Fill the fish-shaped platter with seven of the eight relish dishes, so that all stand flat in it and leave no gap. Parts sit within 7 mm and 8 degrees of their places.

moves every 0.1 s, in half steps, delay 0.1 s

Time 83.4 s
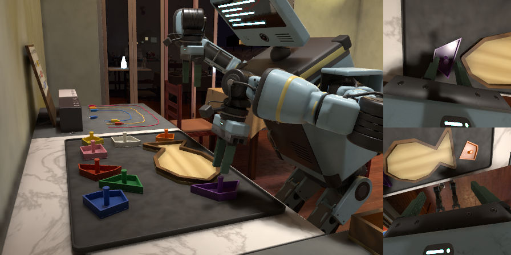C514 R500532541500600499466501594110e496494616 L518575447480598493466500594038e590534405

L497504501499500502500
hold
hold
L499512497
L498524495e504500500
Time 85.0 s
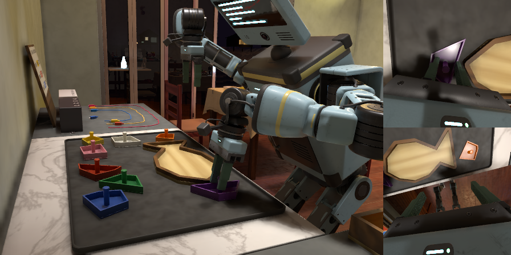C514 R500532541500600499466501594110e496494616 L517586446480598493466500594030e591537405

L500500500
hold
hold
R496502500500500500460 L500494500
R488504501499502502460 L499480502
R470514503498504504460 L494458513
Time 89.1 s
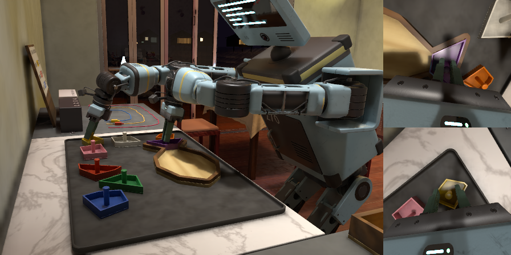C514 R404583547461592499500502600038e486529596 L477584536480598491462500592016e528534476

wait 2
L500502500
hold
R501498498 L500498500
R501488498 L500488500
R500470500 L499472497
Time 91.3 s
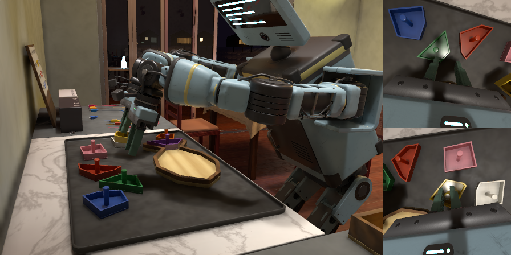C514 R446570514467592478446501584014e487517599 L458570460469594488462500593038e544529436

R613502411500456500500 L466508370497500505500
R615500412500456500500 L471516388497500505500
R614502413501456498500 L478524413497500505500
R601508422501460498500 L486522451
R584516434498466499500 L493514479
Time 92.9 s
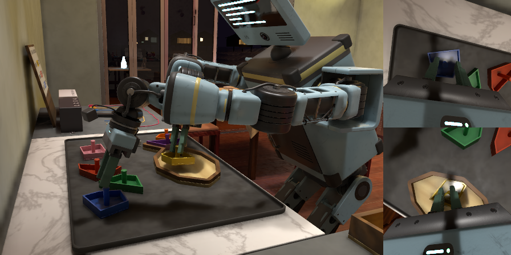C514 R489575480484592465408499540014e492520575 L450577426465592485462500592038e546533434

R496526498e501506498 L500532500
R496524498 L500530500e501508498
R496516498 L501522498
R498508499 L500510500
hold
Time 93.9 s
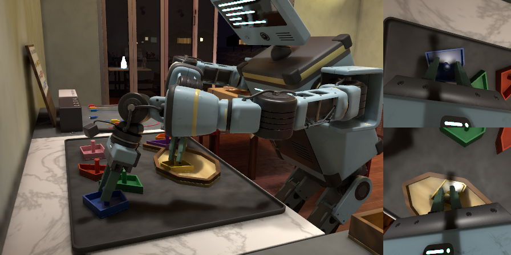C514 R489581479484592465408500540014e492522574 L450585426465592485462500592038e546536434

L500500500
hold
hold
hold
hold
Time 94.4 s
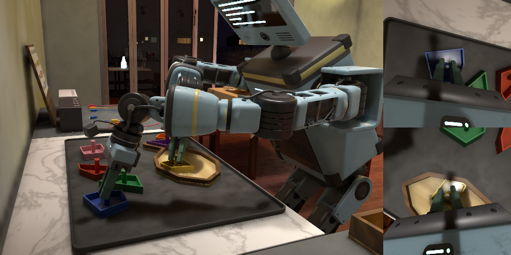C514 R489581479484592465408499540024e492522574 L450585426465592485462500592015e546536434

hold
R499498502 L500498500
R499488502 L500488500
R499472506 L505470504500504500500
R497452525504502497500 L518438522500518500500
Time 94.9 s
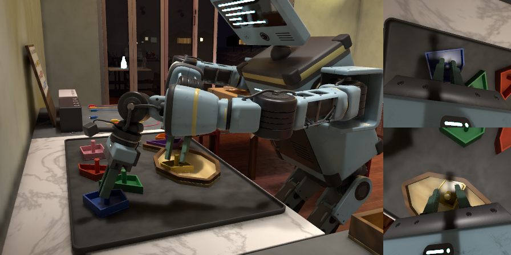C514 R488580479483592465408499540037e492522574 L450583426465592485462500592015e546536434

R493442546506506496500 L536414544500534500500
R488458574509508495500 L555416569500552500500
R486482596512510495500 L572434589500566500500e554478449
R481496611512512493500 L585460604501578498500e554490453
R481500620513514491500 L595482616501586498500e548504461
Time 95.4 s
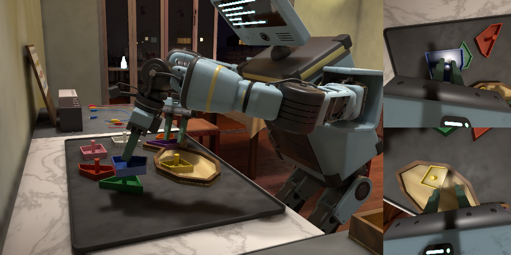C514 R486571497485595473411499546037e489515586 L463565442461592501504501600015e556530424

R480500626514516489500 L601496621501592498500e539512470
R481504629516516490500 L605502623501594498500e531512477
R479502630516516490500 L605500621501594498500
R480502631514514489500 L606500619501592498500
R479502628514514489500e516498595 L598506608501584498500
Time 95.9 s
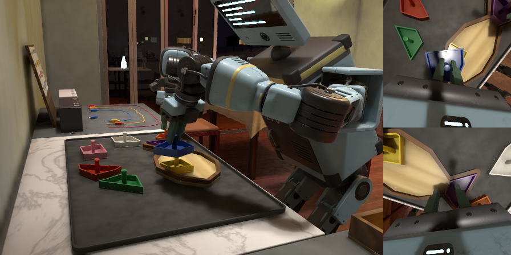C514 R480570530490599486418500558037e488514612 L490564474475593528577501564015e565532416

R481504629514516489500 L587516596501576498500
R483508616512514488500 L562530568500554500500
R485518602512512490500 L536548540501532498500
R489522573510508494500 L514546516503514499500e499520502
R494518539506504496500 L505530504
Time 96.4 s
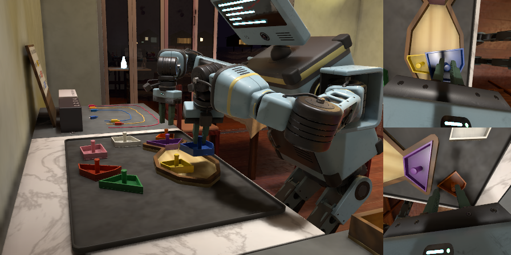C514 R476573561498600498426501567037e493517636 L506572492492593537598500520015e563537418

R499510515 L503512499
R500504504
L500500500
hold
hold
R500504500 L500502500
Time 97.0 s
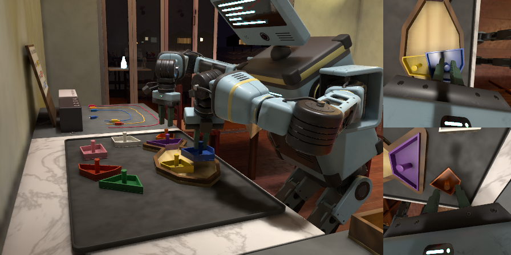C514 R476575564500600499427500568037e494518639 L507575492492592537598501519015e564539418

R500510500 L501508503
R500520500 L501516503
R500528500e499506502 L500522500
R500532500e498506499 L502524496
R500532500 L504524495
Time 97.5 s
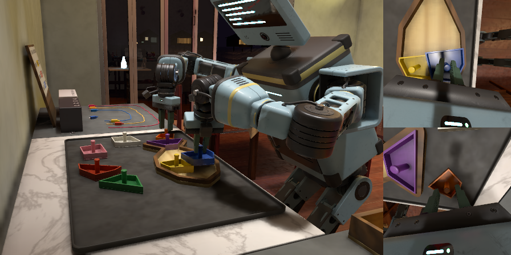C514 R476580564500600499427500568037e494520639 L507579492492592537598501519015e564541418

R500526500 L503518495
R502516501 L502512496
R500506500
hold
hold
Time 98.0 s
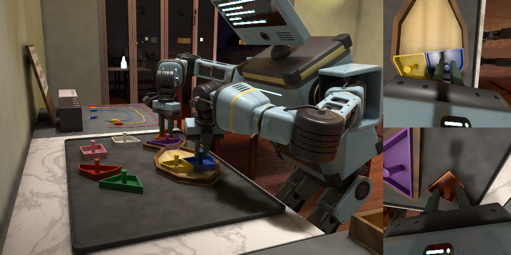C514 R476585564500600499427500568037e493522639 L507582492492592537598501519015e565543417

R500500500500500500462 L500502500500500500523
hold
hold
hold
hold
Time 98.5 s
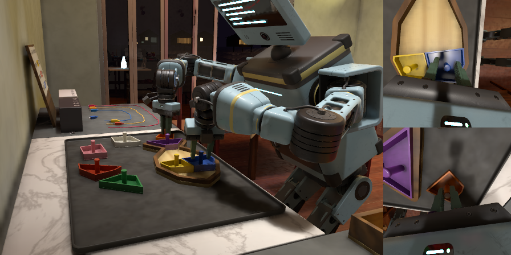C514 R476585564500600499427500568014e493522639 L507583492492592537598501519038e565543417

R500490500500502500500 L500490500
R501478498 L497478501500498500500
R507450486500508500500 L481450497500492500500
R515420469500516500500 L459422493503484499500
R526412443500530500500e493448452 L423414484505472503500e471456517
R535426419500544500500e488446429 L393426478507458504500e463458526
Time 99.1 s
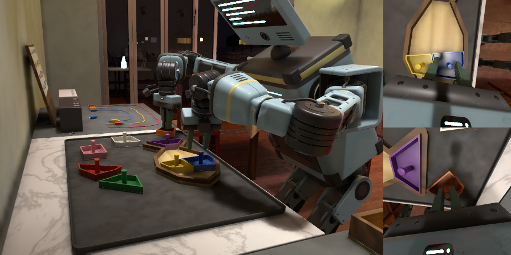C514 R477575561500600499431500573014e493517637 L503572491490592538597500525038e563538418

R542454405500552500500e487456413 L373452473507450504500e458472535
R544480401500554500500e488468407 L365478471507448504500e453486541
R545496400500554500500e492476403 L361496470506446505500e452494548
R545500400498556499500e498478401 L361502470505446507500e449494553
R546506398497556501500e503482399 L361516470505446509500e448498561
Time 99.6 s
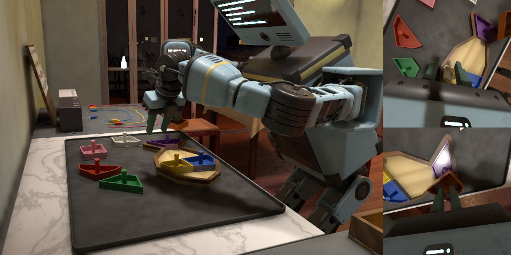C514 R488564537500600500471500596014e490507614 L470561484471589535577500564038e551532428

R545514400499556502500e508490397 L362534468505446509500e444506573
R541530408500550500500e510500402 L373550469505450509500e447516576
R535546419498544499500e510512416 L389564472503454508500e451520581
R524546443498532499500e508516439 L420556481501468507500
R513530469499518502500 L456534490500482504500
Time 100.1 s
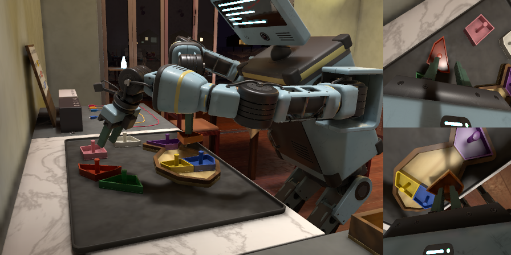C514 R499570512500600500518500598014e492505587 L436570476453586522541499591038e537533448

R506514487499508502500 L481516493
L494506499499496502500
hold
L500502500
hold
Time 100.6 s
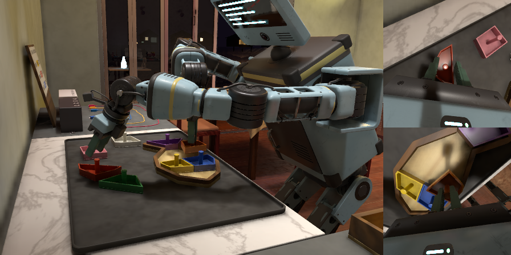C514 R501574507500600500526500596014e493507582 L430575474450585517533500595038e534535454

hold
R500504500 L500506500
R500510500 L500514500
R500518500 L500524500
R502524501 L500530500
R504526500 L500530500
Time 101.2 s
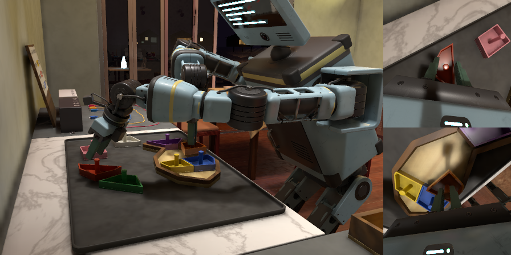C514 R501577507500600500526500596014e493508582 L430578474450585517532500595038e534537454

R507524499 L500528500
R505516498 L500522500
R503510499 L500512500
L500504500
L500502500
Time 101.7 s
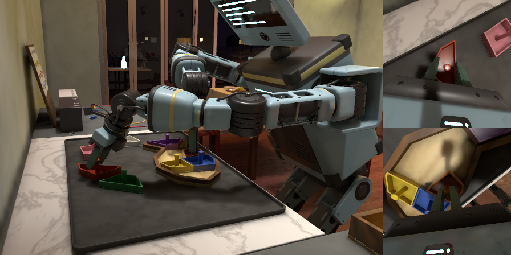C514 R502582507500600500526500596014e492510581 L430584474450585517532500595038e534540454

hold
hold
R502500501500500500523 L500500500500500500462
hold
R500500500
hold
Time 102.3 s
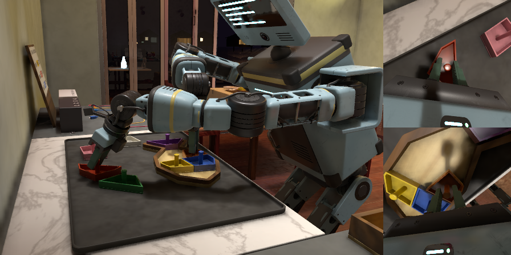C514 R503582507500600500526500596033e492510581 L430585474450585517532500595018e534540454

R498498499 L500498500
R494488504500502500500 L502488501
R483472512500506500500 L506470501
R460452527500512500500 L525438499500496500500
R437442542498520499500 L550414498500494500500e533458434
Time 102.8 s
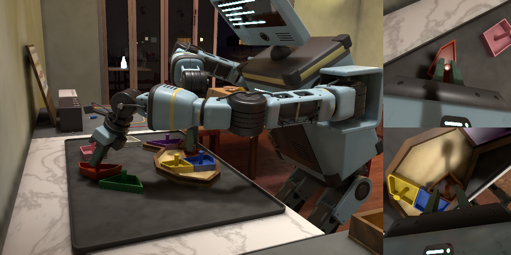C514 R501579508500600500528500596037e492509583 L431582474450585517532500595015e535539453

R429458550498524499500 L572422495500490500500e547458418
R427482549500522500500 L586442493500488500500
R425494548502522501500 L595458493500488500500
R419498552502526501500e495502542 L606474492500486500500
R414500558500528500500e496502545 L619490494501484498500
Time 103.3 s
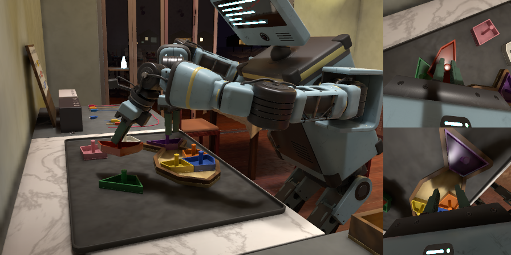C514 R482571520500600499546501589037e490507597 L450565473448584512523500597015e547531433

R405500562500530500500 L631498493501482498500
R398500568500530500500 L639500490501480498500
R395500569500532500500 L639508490500480500500e581494444
R397502570500532500500 L636518491500480500500
R407510563499530502500 L612534495501484498500
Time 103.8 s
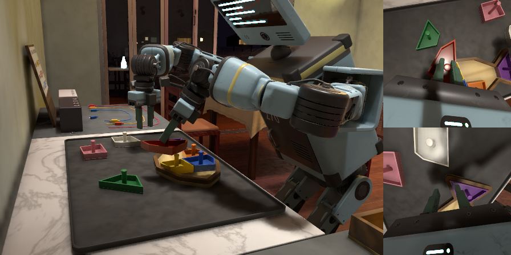C514 R456570537500600499569501572037e489510607 L484564471446584504507500600015e567529415

R417518555501526503500 L580550495501490498500
R442520536502518501500 L544546497501494498500
R468518520502508501500 L519530498
R488510507 L504514500
R496504503499502502500
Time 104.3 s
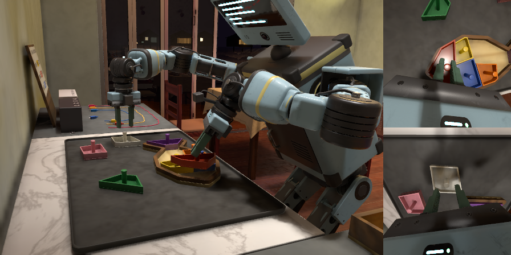C514 R438574549500600499582501557037e487515609 L502574470447585499498499600015e578533410

hold
R501500498500500500500
hold
hold
R502504501 L500504500
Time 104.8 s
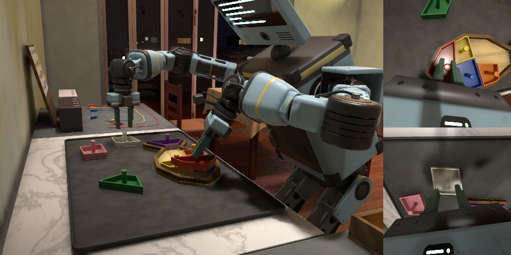C514 R437575550500600499582501557037e487515609 L502574470447585499498499600015e578534410

R502510501 L502510501
R500520500 L502518501
R499530497 L502522501
R501534498 L500526500
R500532500e499506497 L500524500
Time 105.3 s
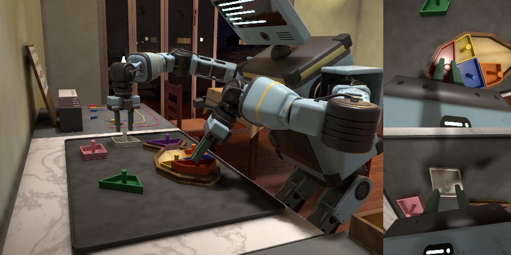C514 R438579549500600499582501557037e487517609 L502578470447585499498500600015e578536409

R499522502e499504497 L500518500e500502500
R500512500 L500510500
R500506500
R500502500 L500500500
hold
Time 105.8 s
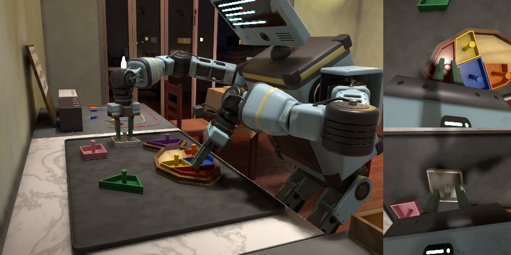C514 R437584550500600499582501557037e486519609 L502582470447585499498500600015e578537409

hold
R500500500500500500463 L500500500500500500523
hold
hold
hold
hold
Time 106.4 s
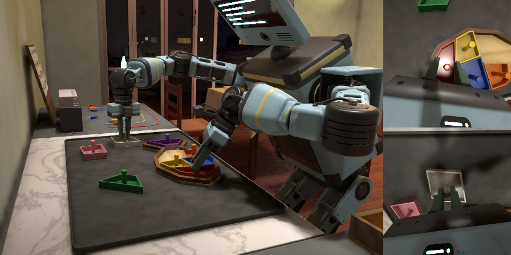C514 R437584550500600499582501557015e486519609 L502582470447585499498500600038e578537409

hold
R501494498 L498496499
R503482499 L495484497499500497500
R509464491500508500500 L481468493499500493500
R524440474500526500500 L458448486501500485500
R543434454500546500500e511452478 L439446479500500478500
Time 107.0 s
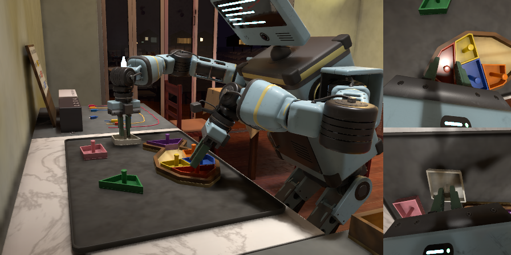C514 R438581549500600499584501555015e487517609 L500579469449586499498500600038e577535410

R561454434500566500500e515448469 L429464476501500476500
R576480422500578500500e514456458 L426488475501500476500
R583492414500584500500 L424498474501500476500
R584496410500588500500 L425500472500500473500
R583500414498588499500 L428502474499498475500
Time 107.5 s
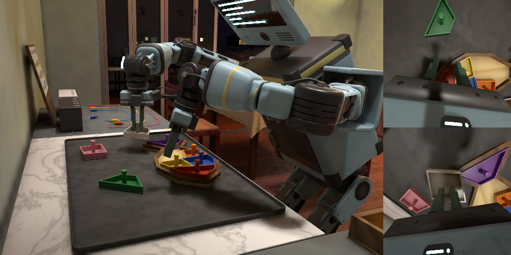C514 R455571531499600499600501498015e490506599 L482571463469595500498499600038e561529419

R577500420498582499500 L432502475500498478500
R573498424500576500500 L435502477499500479500
R564500433500566500500e526478439 L445506480500500482500
R552506445500556500500 L455512482498500486500
R543508454500548500500 L460516482497500487500
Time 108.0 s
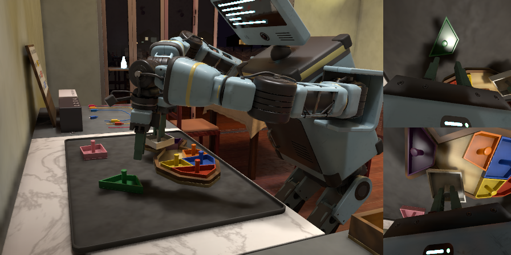C514 R475571510500600499574500432015e496500583 L465571457490599501498499600038e544527437

R540510459500542500500 L464516487499498488500
R528510469497532501500 L474516489500498491500
R519510480497520501500 L484514492498500495500
R509506491500508500500
hold
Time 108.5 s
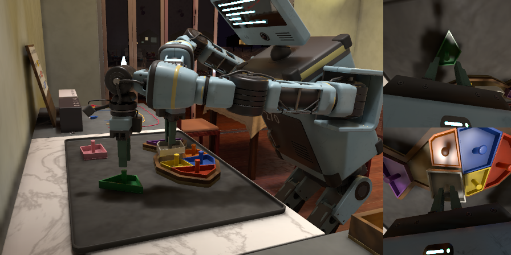C514 R484574500499600499547499412015e499499574 L457575454500600500498500600038e534528456

R500500500500500500500
hold
L500502500
R500502500 L500508500
R500510500501500498500 L500514500
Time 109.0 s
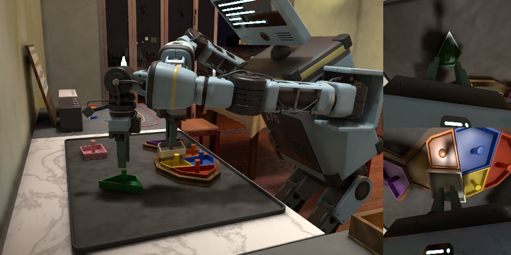C514 R485574500500600499546499411015e500499573 L456576454500600500498500600038e533528456

R501520498 L500524500
R501524498 L498530499
R501524498 L500532500
R500522500 L500530500
R500516500 L500520500
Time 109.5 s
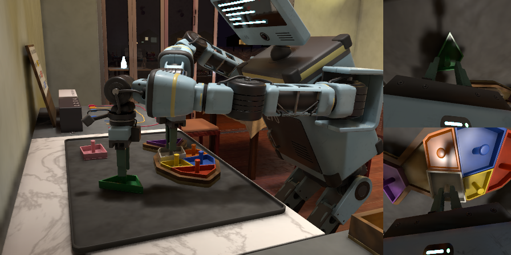C514 R485579500500600499546499411015e499502572 L456582454500600500498500600038e534531455

R499510497 L500512500
hold
R500500500
hold
hold
R500500500500500500523 L499500502500500500462
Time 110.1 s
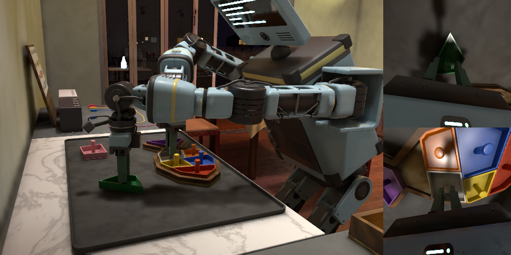C514 R485582499500600499546499411015e498503571 L456585454499600500498500600038e534533455

hold
hold
hold
hold
hold
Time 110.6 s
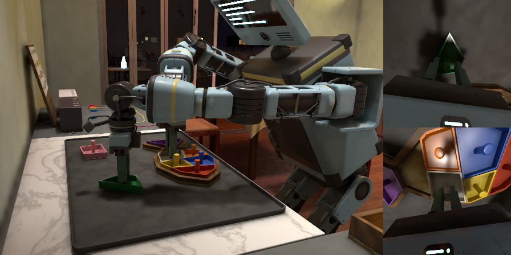C514 R485582499500600499546499411019e498503571 L456585454499600500498500600031e534533455

hold
hold
L500496500
R499494502 L500486500
R499488502 L500468500
R500478500 L502436501
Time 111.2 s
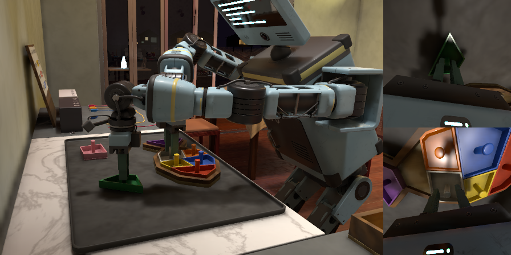C514 R485582499500600499546499411038e498503572 L456584454500600500498500600015e534533455

R500468500 L504412506500498500500
R500462504 L510408521500494500500e504446502
R500464513500500500540 L518422540500490500500
R496466536500500500540 L532452562500486500500
R491466560500500500540 L540480582500482500500
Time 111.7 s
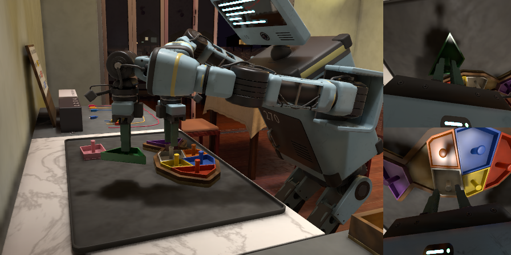C514 R485573501500600499546499411044e499499574 L458565458499600500494500600015e535522455

R484464592500500500540e485474595 L547494594500478500500
R482464618500500500537e481482620 L549498604501474498500e508498484
R481464629e482498636 L550500607501474498500e502496496
R480462631e488512639 L550498607500476500500e496496507
R480464631e497520637 L552500608502476501500e492498516
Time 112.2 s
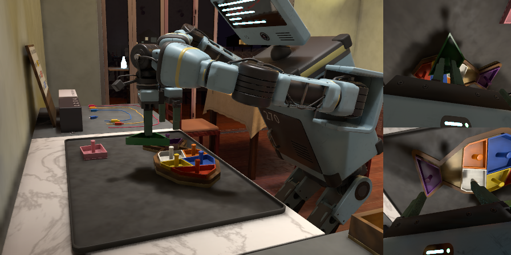C514 R481564526500600499546499411110e496494600 L470562483499600500473500596015e538521449

R480464631e507524631 L550502607503474499500e489498523
R481464624e513532618 L549514604501474498500
R481466611e515540601 L546530601500476500500
R488474579e513532569 L537548578500482500500
R493480546 L527556553500488500500
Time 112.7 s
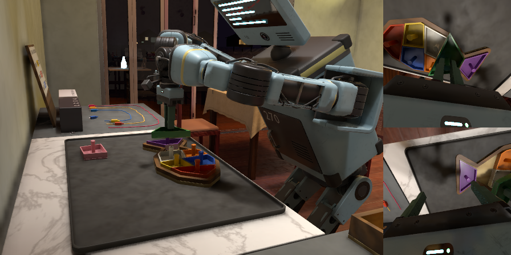C514 R476554559499600498546499411110e497501634 L483565512499600500452500588015e535522455

R496488518 L515546528503492499500
L506528510
R500500500
L500502500
hold
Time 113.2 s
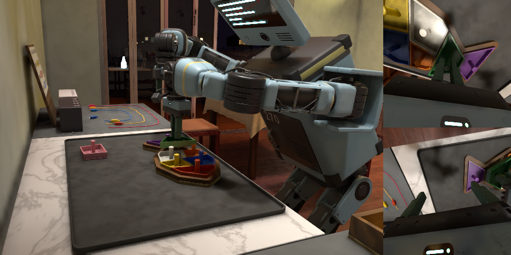C514 R475551565500600499546499411110e499503639 L487575519500600501447499585015e533527457

hold
L498504499
L498510499
L499518502
L502524501
L500526500
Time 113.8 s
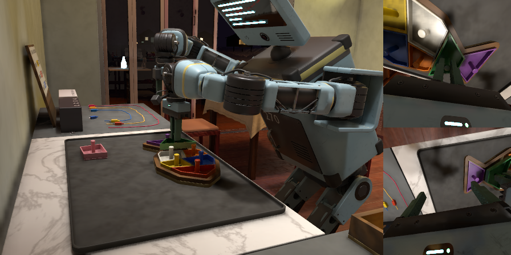C514 R475552565500600499546499411110e499503639 L487577519500600501447499585015e533528457

L500522500
L500516500
L500510500
hold
hold
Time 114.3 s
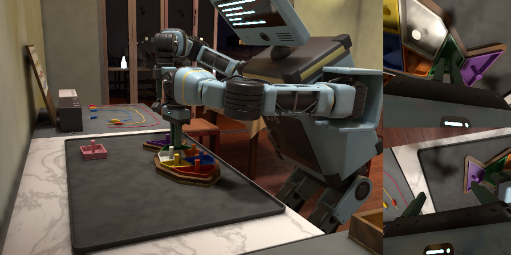C514 R475552565500600499546499411110e499503639 L487583519500600501447499585015e533531457

hold
L500500500500500500523
hold
hold
hold
L500496500
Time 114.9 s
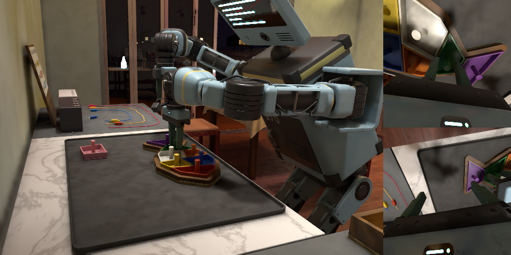C514 R475552565500600499546499411110e499503639 L487583519500600501447499585038e533531457

L500490500
L503474499e499478502
L504454497
L511440487499500502540
L522436477500500500540
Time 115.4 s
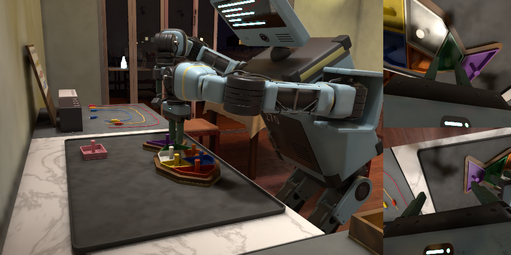C514 R475552566500600499546499411110e499504639 L487577519500600500447500585038e533528457

L533438465500500500540
L539436457500500500540
L542438456500500500540
L538438459501500498527
L528448469e525464472
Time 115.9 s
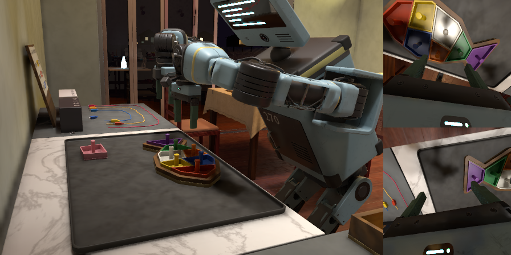C514 R475552565500600499546499411110e499503639 L496560510499600501447499585098e539520447

L515466483e515468487
L507482495498500499500e508476497
hold
L501500498
hold
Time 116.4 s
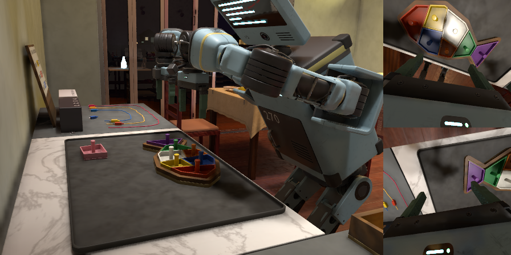C514 R475552565500600499546499411110e499503639 L500552505500600500447500585110e543513443

hold
hold
hold
hold
hold
